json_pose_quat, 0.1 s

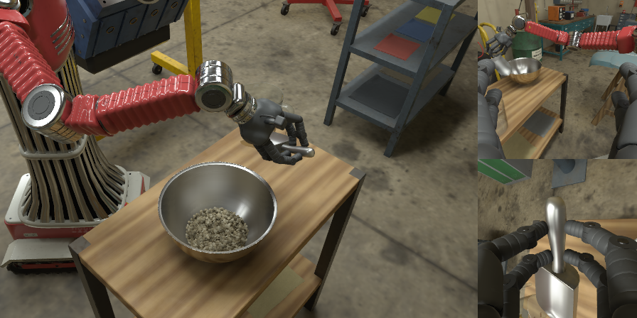R 718 -576 236, 74 1 -67, -49 -68 -55, 13, tips 18 -15 144, 18 14 145, -18 13 144, -18 -12 144. L 500 44 416, -26 -96 -7, -97 26 0, 126, tips 18 74 147, 18 -74 147, -18 -74 147, -18 74 147. Camera 513 -1221 828, 10 72 -69, 100 -8 6
{"right": {"position": [0.718, -0.576, 0.236], "rotation": [0.167, -0.838, 0.366, -0.368], "gripper": 0.013, "thumb": [0.018, -0.015, 0.144], "index": [0.018, 0.014, 0.145], "middle": [-0.018, 0.013, 0.144], "ring": [-0.018, -0.012, 0.144]}, "left": {"position": [0.500, 0.044, 0.416], "rotation": [0.542, 0.445, -0.580, 0.415], "gripper": 0.126, "thumb": [0.018, 0.074, 0.147], "index": [0.018, -0.074, 0.147], "middle": [-0.018, -0.074, 0.147], "ring": [-0.018, 0.074, 0.147]}}

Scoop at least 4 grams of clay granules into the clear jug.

{"right": {"position": [0.695, -0.615, 0.271], "rotation": [0.150, -0.835, 0.309, -0.429], "gripper": 0.000, "thumb": [0.018, 0.014, 0.127], "index": [0.018, -0.029, 0.114], "middle": [-0.018, -0.029, 0.114], "ring": [-0.018, 0.029, 0.115]}, "left": {"position": [0.499, 0.044, 0.416], "rotation": [0.541, 0.445, -0.580, 0.415]}}
